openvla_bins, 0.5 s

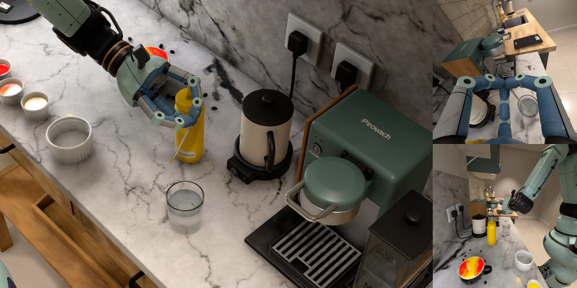R -36 -37 1130, 76 63 -15, -60 77 21, 0, tips 0 -8 133, 8 4 133, -6 3 133. Camera 1035, 3 -68 -73

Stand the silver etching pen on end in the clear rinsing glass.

142 150 135 117 132 118 0 128 128 128 128 128 128 128 128 128
